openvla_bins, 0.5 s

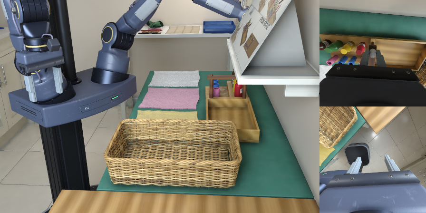R -309 -38 982, 4 92 38, -67 31 -68, 70. L 348 -139 1456, 8 92 39, -13 39 -91, 21. Base. Camera 611, -4 -92 -39

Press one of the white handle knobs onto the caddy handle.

128 128 128 128 128 128 163 128 128 128 128 128 128 83 128 128 128
